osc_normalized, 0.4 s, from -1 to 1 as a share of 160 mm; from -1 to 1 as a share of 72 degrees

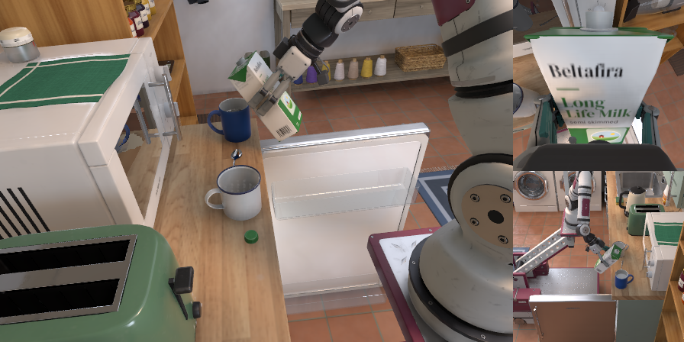R 463 -496 1056, 62 -19 -76, -31 -95 -1, 87. Camera 509 240 1421, -2 -78 -62, -99 8 -7

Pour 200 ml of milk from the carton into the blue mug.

[0.372, 0.185, 0.014, -0.035, -0.201, 0.088, -0.26]
